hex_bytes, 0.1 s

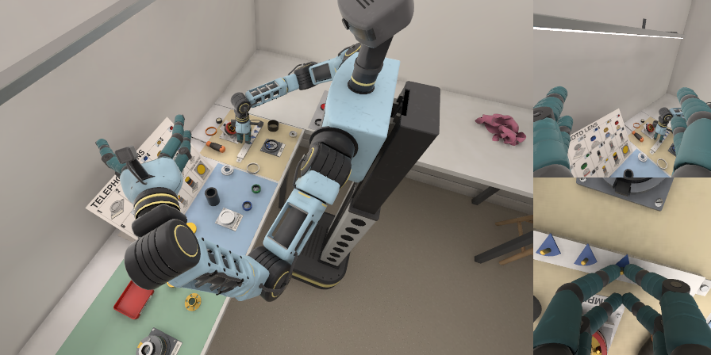R -107 910 829, 0 100 0, -10 0 -99, 2, tips 18 -9 132, 19 10 132, -19 7 132, -19 -7 131. L -211 334 303, -37 7 93, 93 -6 37, 112, tips 19 66 131, 19 -66 131, -19 -66 131, -19 66 131. Base. Camera 937, 0 83 56, 100 0 0

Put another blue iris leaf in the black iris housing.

7FF7FC7F4800800800FFB800800800800800800800800800800800800800800800800800800000800800800800800800800800800800800800800800800
